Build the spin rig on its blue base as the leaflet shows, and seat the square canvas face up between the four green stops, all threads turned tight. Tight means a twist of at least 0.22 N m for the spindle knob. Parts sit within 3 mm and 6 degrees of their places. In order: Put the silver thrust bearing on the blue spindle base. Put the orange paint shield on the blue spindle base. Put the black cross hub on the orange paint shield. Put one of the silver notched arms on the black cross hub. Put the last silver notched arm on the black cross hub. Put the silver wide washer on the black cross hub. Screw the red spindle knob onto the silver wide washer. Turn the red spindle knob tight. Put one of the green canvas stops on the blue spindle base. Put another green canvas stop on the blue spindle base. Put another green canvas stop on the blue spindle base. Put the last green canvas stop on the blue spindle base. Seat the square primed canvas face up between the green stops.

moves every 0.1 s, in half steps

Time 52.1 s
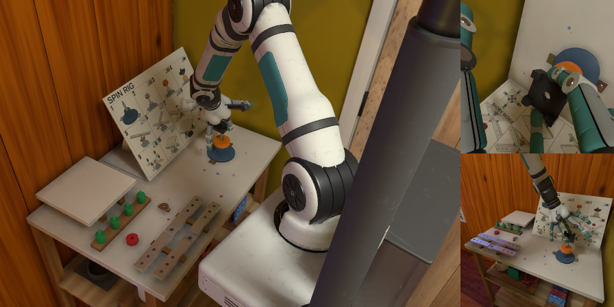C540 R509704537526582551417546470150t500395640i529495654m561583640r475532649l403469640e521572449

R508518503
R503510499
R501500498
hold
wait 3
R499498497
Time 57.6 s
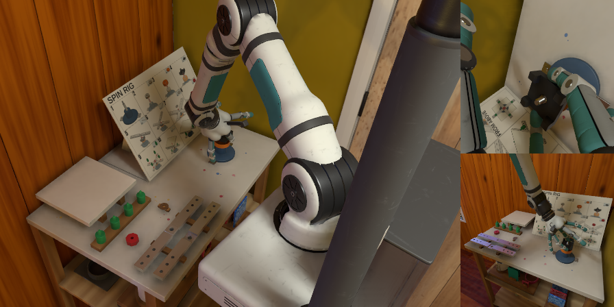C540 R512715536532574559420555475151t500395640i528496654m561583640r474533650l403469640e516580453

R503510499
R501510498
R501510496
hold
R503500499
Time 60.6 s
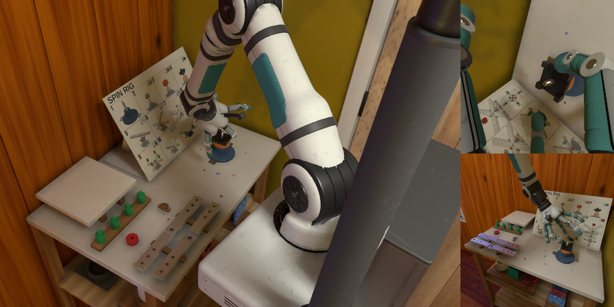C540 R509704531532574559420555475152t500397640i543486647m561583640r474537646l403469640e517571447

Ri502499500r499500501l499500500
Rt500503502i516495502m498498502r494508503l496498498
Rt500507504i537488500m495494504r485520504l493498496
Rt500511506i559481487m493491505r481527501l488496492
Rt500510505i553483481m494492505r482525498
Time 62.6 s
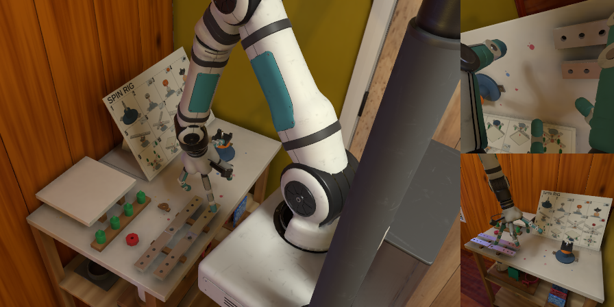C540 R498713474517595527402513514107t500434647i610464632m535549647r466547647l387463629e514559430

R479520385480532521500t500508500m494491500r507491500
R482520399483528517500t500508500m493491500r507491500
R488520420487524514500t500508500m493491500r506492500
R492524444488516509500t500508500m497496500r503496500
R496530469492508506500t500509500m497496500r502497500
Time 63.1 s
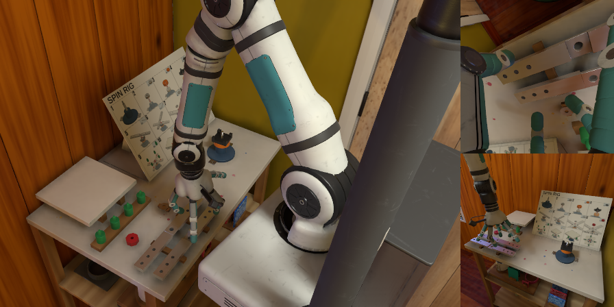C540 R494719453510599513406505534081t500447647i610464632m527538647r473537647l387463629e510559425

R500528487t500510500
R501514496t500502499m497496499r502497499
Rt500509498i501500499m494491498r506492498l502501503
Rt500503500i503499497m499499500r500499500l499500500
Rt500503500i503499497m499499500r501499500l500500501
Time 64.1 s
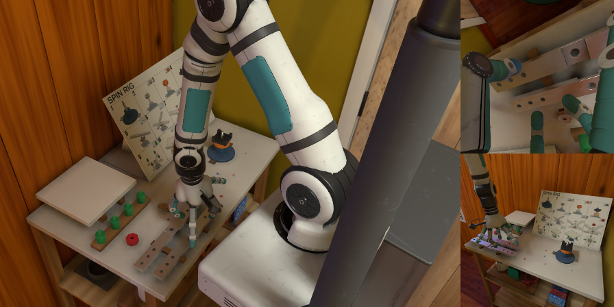C540 R494722452509599512406504534070t500457647i610464632m525535647r475535647l387463629e508561427

hold
hold
Ri502499498m496495500r504495500
Rm497495502r504495502
Rm497495502r504495502
Rm497495502r504495502
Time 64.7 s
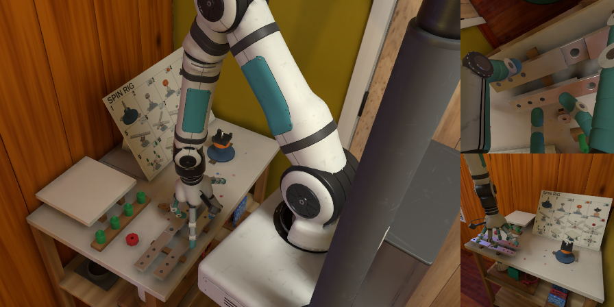C540 R493722452509599512406504534063t500457647i610464632m522530649r478530649l387463629e508561427

Rm495494500r504495501
Rm495493499r504495501
Rm494492499r504494500
Rm494492498r505493499
Rm495493498r506492498
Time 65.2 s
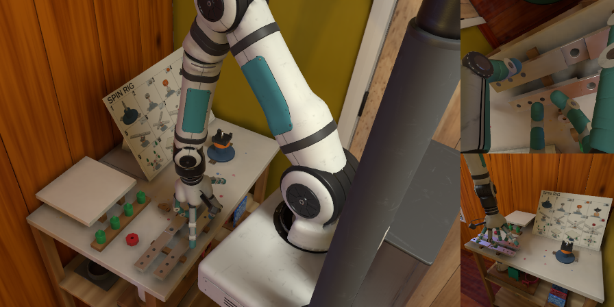C540 R493722452509599512406504534047t500457647i610464632m514520648r484522649l387463629e508561427

Rr506492498
Rr505492498
hold
R502502501r502497499
R503514499
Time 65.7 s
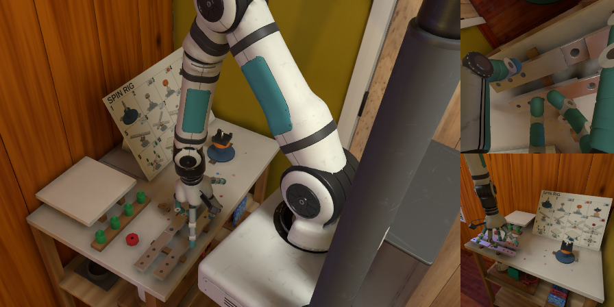C540 R493722452509599512406504534038t500457647i610464632m512517647r490513647l387463629e507561427

R503528499
R503536499
R503536499
R504532499
R503526499
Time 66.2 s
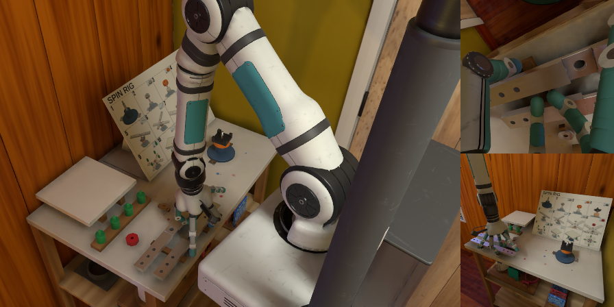C540 R494731452509599512406505534037t500457647i610464632m512517647r490513647l387463629e502569432

R503514499499500502500
hold
Rm501503502r501501500
Rm501505503r501502501
Rt500502500i503499497m499501501r501499500
Rt500505500m497498500r503497500
Rt500505500m496496500r503496500
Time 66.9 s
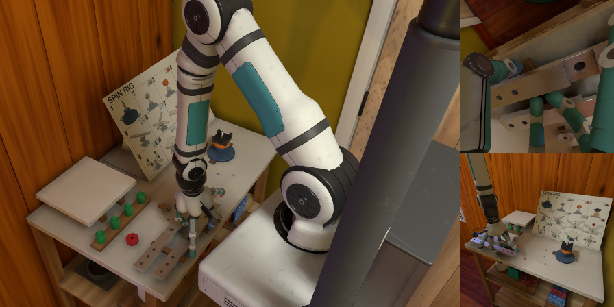C540 R493732452508599512406503534034t500459647i610464632m512514647r490512646l387463629e502570433

Rt500505500m499501500r504497500
Rt500505500r504497500
Rt500505500r504497500
Rt500500499r504497500
Rt500504499m497498499r502498499
Rt500512495i500500499m493492495r506493494l504501504
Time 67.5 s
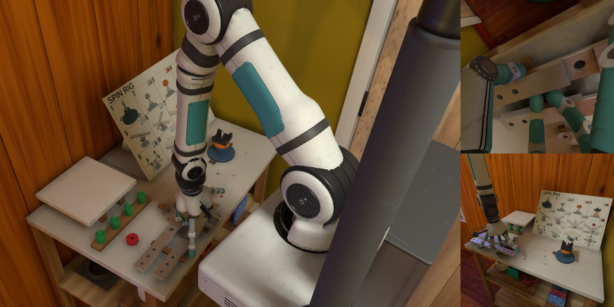C540 R493732452508599512406503534027t500464647i610464632m512514647r493507647l387463629e502570432

Rt500519492i497501502m489487491r509489490l506502505
Rt500520491i495502505m488486489r511487488l506502505
Rt500518492i495502504m488488490r510486489l506502505
Ri496501503m488489491l506502505
Rt500517493i496501503r507486491l506502505
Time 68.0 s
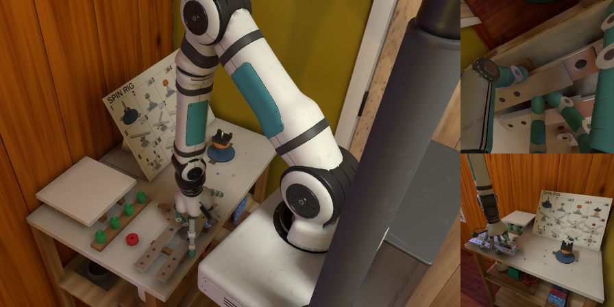C540 R493732452508599512406503534022t500468645i603467638m511511645r496508645l395466636e502570433

Ri496501503l506502504
Ri498501502r507485490l506502504
Rl506502504
Rl506502503
hold
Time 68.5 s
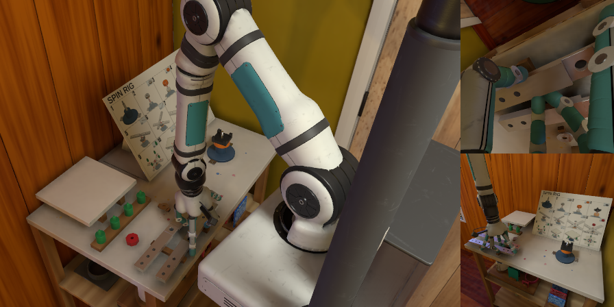C540 R493732452508599512406503534022t500469646i598468641m511511646r496508645l404469642e502570433

hold
Ri504499497m488490491r504490494l504501501
Rl511503505
Rl511504505
Rl511504504
Rt500516493l511504504
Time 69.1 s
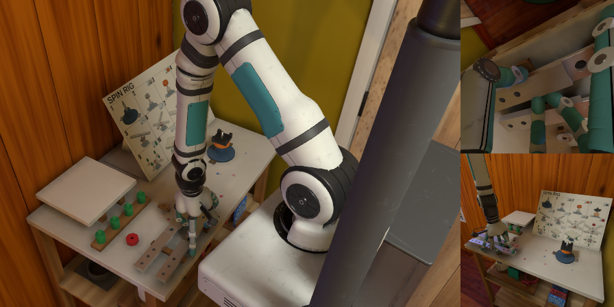C540 R493732451508599512406503534022t500469646i599468641m510511646r495509646l418473648e502570433

Rr503493497l511504503
Rm491492494l512503503
Rl512503503
hold
hold
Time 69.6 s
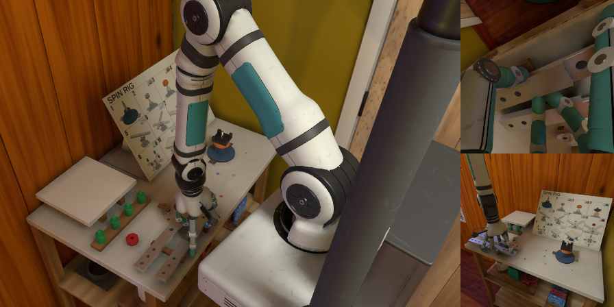C540 R493732451508599512406504534022t500469645i599468641m511512646r496510646l426476650e502570432

R505480504
R504456506
R507448515
R511452529500500500500m494490494l504501501
R515460554m495490494l503501500
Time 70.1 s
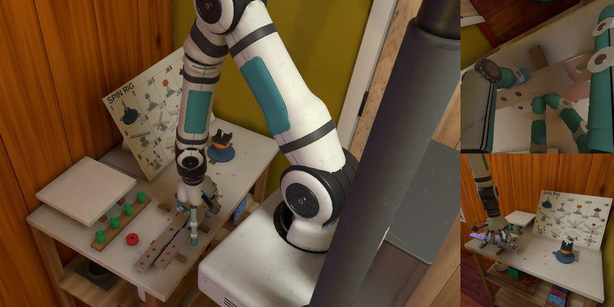C540 R494723455509599512406504534022t500471645i599468641m508513646r495511647l428476651e508562429

R518466576r504490494
R523472593l502502500
R522472601
R523472603500498500500
R523472603
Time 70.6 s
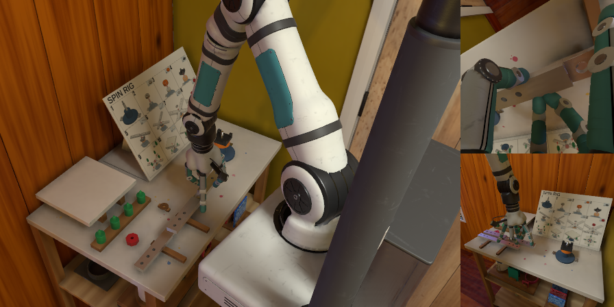C540 R499715479508599512406504534022t500471645i599468641m508513646r495511647l428477650e518561436

R525472604
R523472603
R523474603
R523474605
R524476606500498500500
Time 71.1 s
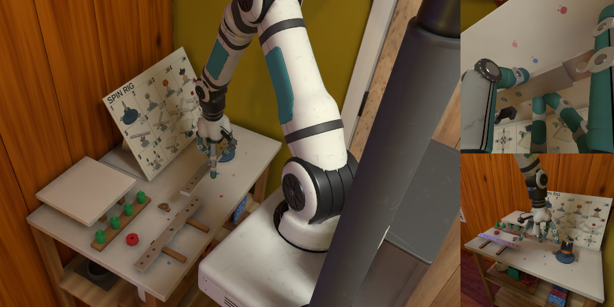C540 R505709508508599512406504533022t500471645i599468641m508513646r495511647l428478650e525565445

R523478603
R523482603
R523484605
R523488603
R521492596
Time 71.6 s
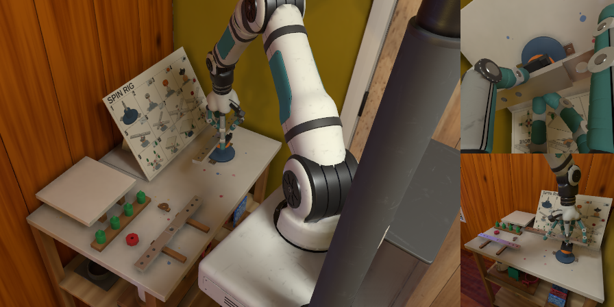C540 R511705536508599512405504532022t500471645i599468641m508513646r495511647l428478650e529576456

R517498580
R514506562
R508516537
R505520515
R501512503
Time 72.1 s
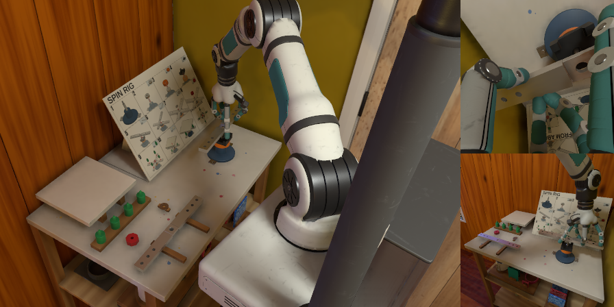C540 R513708551508599512405504532022t500471645i599468641m508513646r495511647l428478650e531587463

hold
hold
R499496496
hold
hold
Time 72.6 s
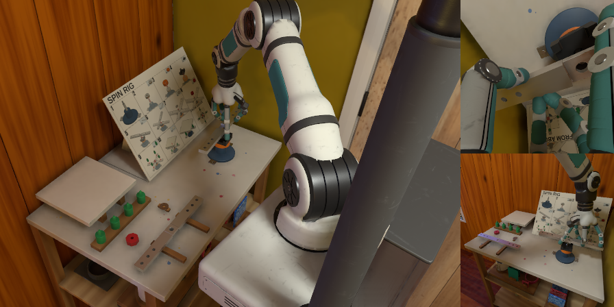C540 R513709551508599513405504532022t500471645i599468641m508513646r495511647l428478650e531587463

R499496496
R498494493
hold
hold
hold
R501498498
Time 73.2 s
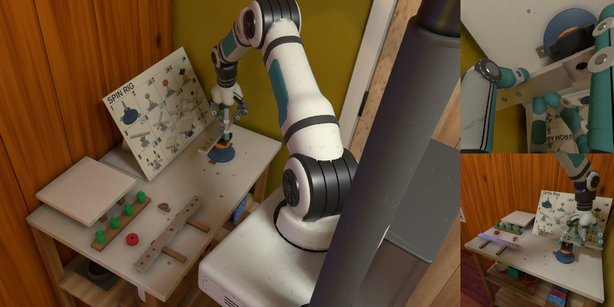C540 R513709550508599513405504532022t500471645i599468641m508513646r495511647l428478650e531587463

R503500497502500501500
R504502495504500501500
R501504496
R501506496
R501508498
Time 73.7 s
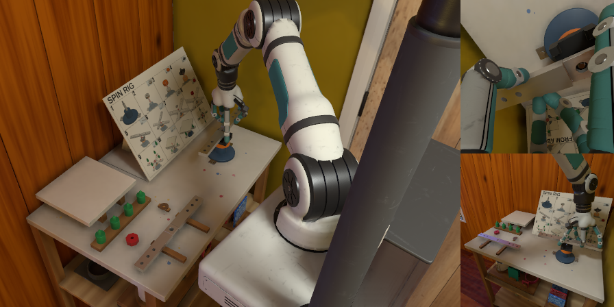C540 R514711550508599514405503532022t500471645i599468641m508513646r495511647l428478650e531587463

R501508498
R501508498
R501508498
R501508498
R499508496
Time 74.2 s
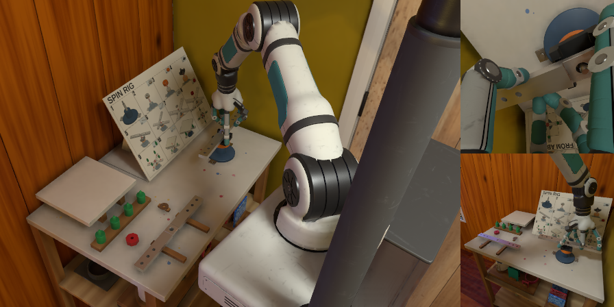C540 R514714550508599514405503532022t500471645i599468641m508513646r495511647l428478650e530589464

R499508496i504498497
R501510496
R501508498l502501500
R501504498i504499497l503501500
R501502498i504499497
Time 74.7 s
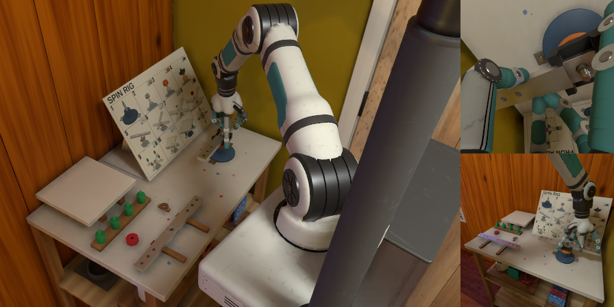C540 R513717550508599514405503532022t500471645i602466638m508513646r495511647l429478650e530590465

R501498498i504499497l504501501
hold
hold
hold
R503498497500502500500
R503498497500506500500
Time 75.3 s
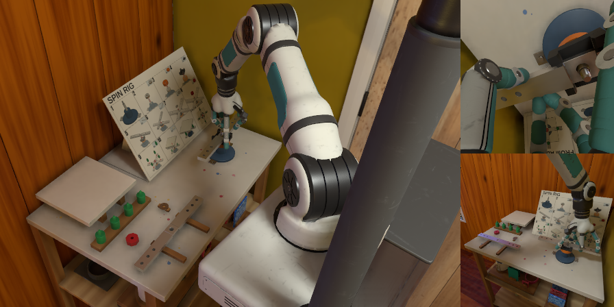C540 R514717550508599514406503533022t500471645i606465635m508513646r495511647l430479651e530591465

R506496496499508502500
R506496496499508502500
R503496497500506500500
hold
hold
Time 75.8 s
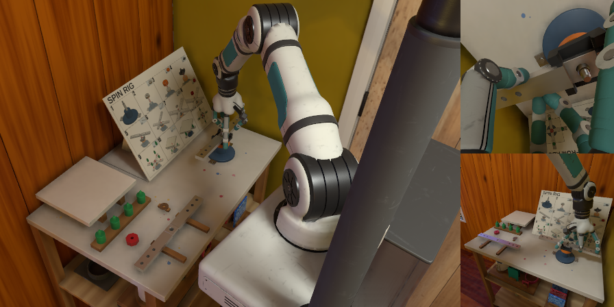C540 R514717550508599514408502538022t500471645i606465635m508513646r495511647l430479651e530590465

hold
Rt500490500i504499497m503504500r498503500l495498500
Rr497504500l489496497
Rt500490499l489497497
R501500498t500495500i504499497m503504500r499502501l489497496
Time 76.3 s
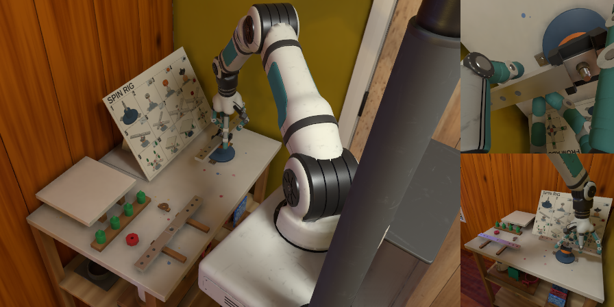C540 R514717550508599514408502538034t500461645i608465634m511516646r492514647l421476648e530590465

Rt500501501m502502500r500499500l489497496
Rt500501502i503499497m501501501r499499500l489496495
Rt500500501i503499497m500499501l489495495
R501498496i503499496l490495495
Rt500499500i503499496l490496494
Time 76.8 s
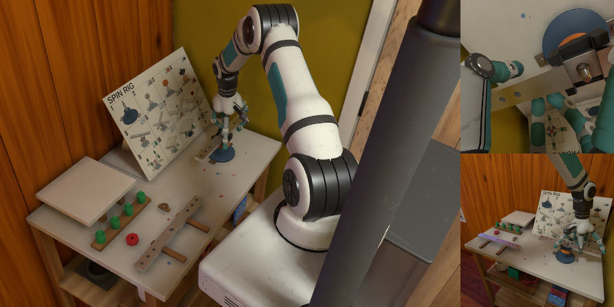C540 R514717550508599514408502538035t500460646i612464629m512517646r492514647l405469642e530591465

Rt500499500i501499498r499500499l490496494
Ri499500501l490497493
Rr499500500l491497493
R501494498l491497493
R501474498l493498494
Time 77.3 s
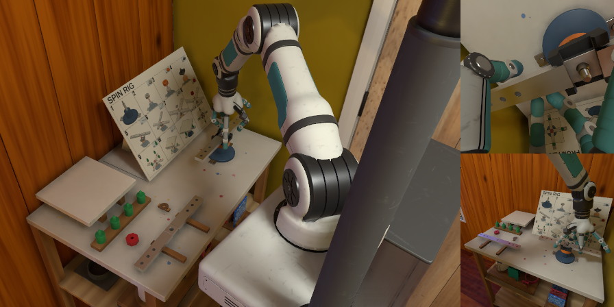C540 R514717550508599514408502538036t500460646i612464629m512517646r490514647l391465632e531590465

R499456496
R495452483
R488462466
R480470447
R473478427
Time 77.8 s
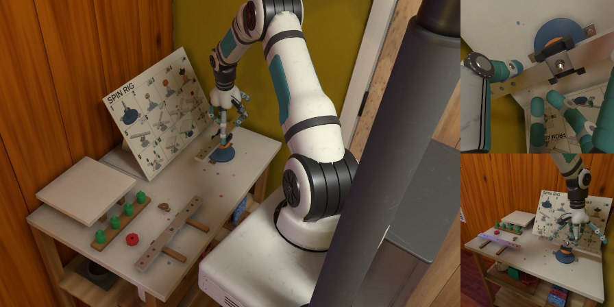C540 R511707542508599514408502538036t500460646i612464630m512517646r490514647l388464629e530580459

R466488403498498499500
R459498388
R457504381
R456508379498498499500
R457512379
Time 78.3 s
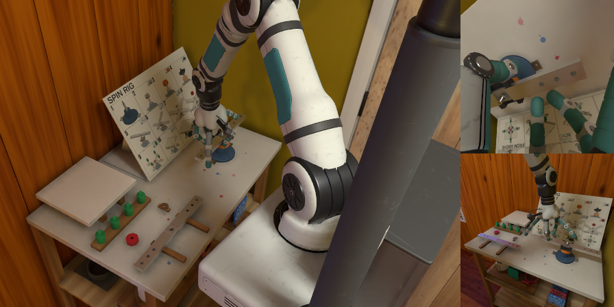C540 R501707515509599514407503537036t500460646i612464630m512517646r490514647l388464629e524567447

R457516381498498499500
R457518381
R457518381497498501500
R457520381
R458518384498498499500
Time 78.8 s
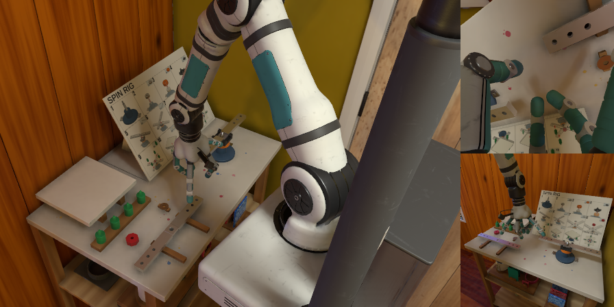C540 R489713480509599513406504535036t500460646i612464630m512517646r490514647l388464629e515562435

R460518389498498499500
R463516398497498501500
R473518419497498501500
R481520440
R488524466
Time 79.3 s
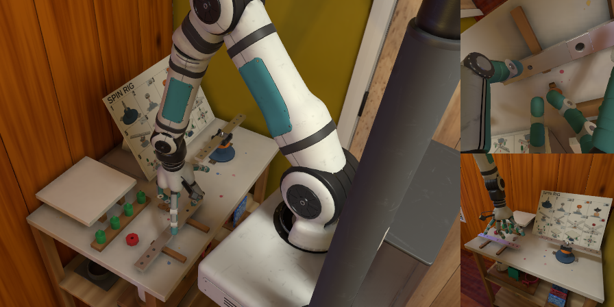C540 R481718458509599513406504534036t500460646i612464630m512517646r490514647l388464629e506562426

R496526486
R501518496
hold
hold
hold
hold
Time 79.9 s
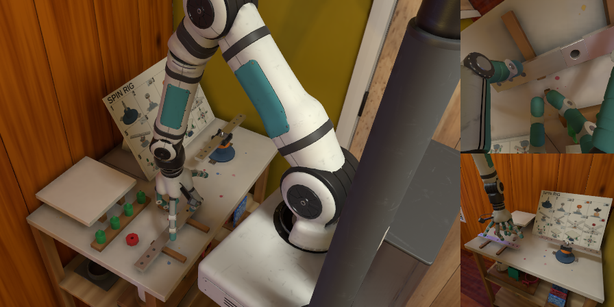C540 R480721457509599512406504534036t500460646i612464630m512517646r490514647l388464629e503564427

hold
R505500504
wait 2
R502498501
hold
R502500501
R501514498
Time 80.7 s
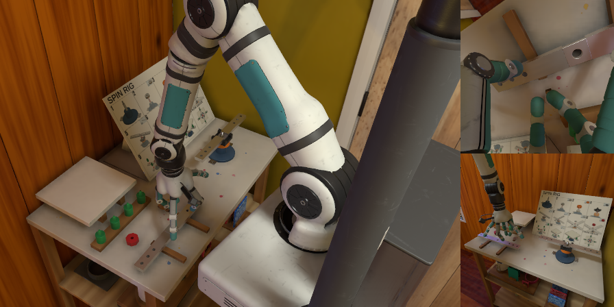C540 R480722458509599512406504534036t500460646i612464630m512517646r490514647l388464629e503564427

R501528496500498500500
R501536498
R501538498
R503534499
R503526499
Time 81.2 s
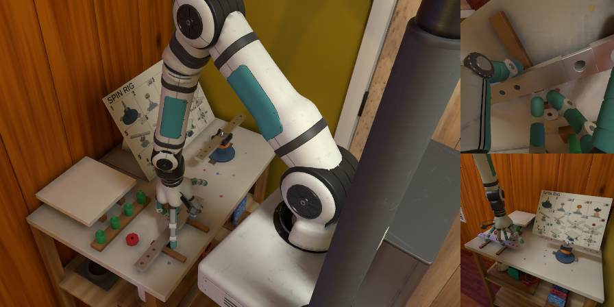C540 R480731457509599512406504533036t500460646i612464630m512517646r490514647l388464629e498571431

R503514499
hold
hold
Rt500501500i501500500m500499500r501499500l499499500
Rt500504500m498496500r503496500
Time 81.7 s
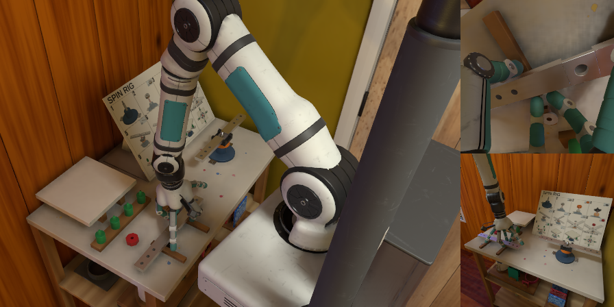C540 R480732457509599513406504533035t500460646i612463629m512516646r490513647l387464629e497573431

hold
Rt500504500m497496500r504496500
Rt500499500m497496500r504495499
Rt500499500m497496500r505495499
Rm497496500r505494499
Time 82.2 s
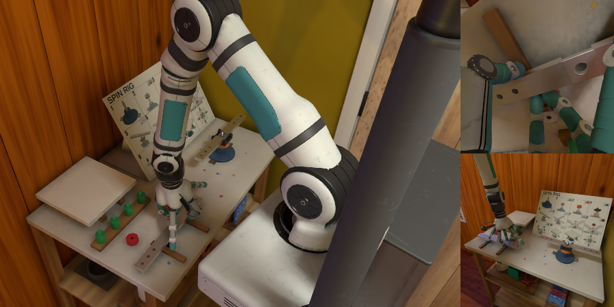C540 R480732458508599513406504533027t500462646i613463629m508511647r492510648l387463629e498572431

Rm497496500r506493501
Rm497496500r506493500
R508508494498500499500m496495501
Rm495495501
Rt500508498i499500501m495494495r509491494l502501501
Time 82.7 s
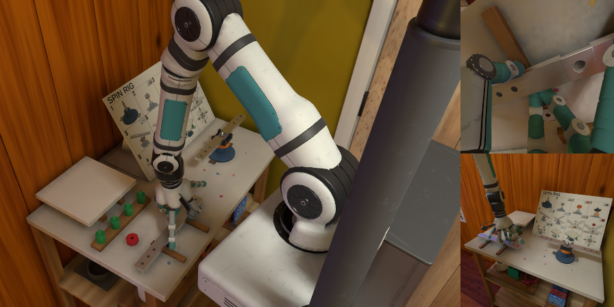C540 R479731458508599513406503533022t500462646i613464629m506507650r493506651l387463629e498572431

Rt500515495i496501504m491489489r513486490l504502504
Rt500520492i493502506m488486485r516482485l506502505
Ri493502506l506502505
R513508494t500519493i494502505m489485488r517481486l506502505
R513508494i494502505l506502505
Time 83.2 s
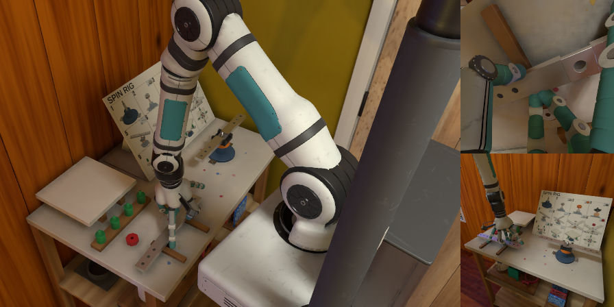C540 R479731458507599513406503533018t500465646i605466636m505507647r494505650l394466635e498572431

Ri494502504l506502504
Rr517480485l506502504
Rt500518492l506502504
Ri495502503r517480485l507502504
Ri504499497l503501501
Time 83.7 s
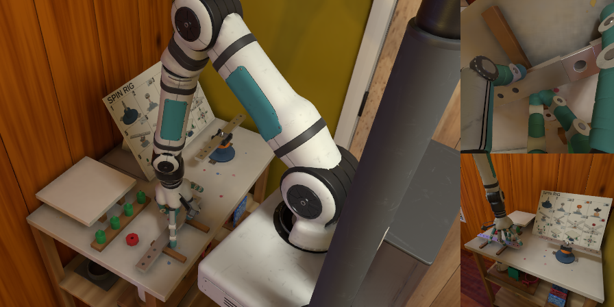C540 R479731458508599513406503533018t500465646i599468640m505507647r495505651l403469642e498572431

Rm492490492r511488492l503501501
Ri505498496l511504505
Ri504498496
Rt500517493i505498496l511503505
Ri506498495m492488492l511503504
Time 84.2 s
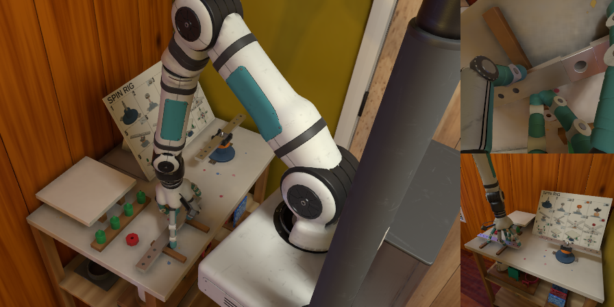C540 R479731458508599513406503533019t500466646i604466636m506508648r495506651l415473647e498572431

Ri507498494m493490493r507492495l510503503
Rl508503502
Rr507491495l507502501
hold
hold
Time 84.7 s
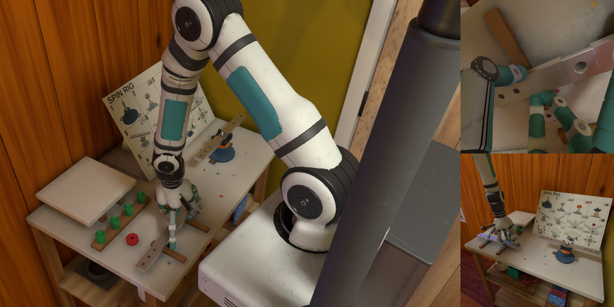C540 R480731458508599513406503533019t500467645i611464630m506508648r494507651l428476650e498572431

Ri501500499r504494497l497499498
Rl497499498
Rm494491494
Rl501501499
hold
Rr503497498l503501500
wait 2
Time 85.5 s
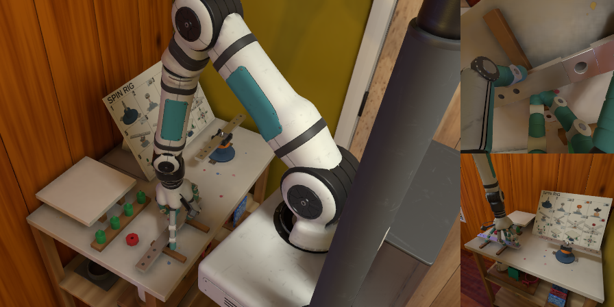C540 R480731458508599513406503533019t500467645i612464629m506509648r494507651l429477648e498572431

hold
Rr506493496l507502501
Rr504496498
Rl506502500
Rl504501500
Rl504502500
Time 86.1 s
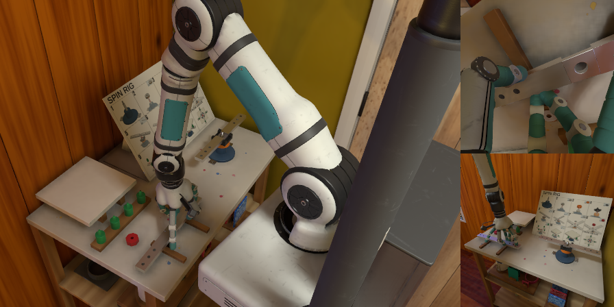C540 R480731458508599513406503533019t500467645i612464629m506509648r494508652l435479649e498572431

Rm495492495r504495497l505502500
hold
hold
hold
R507486498
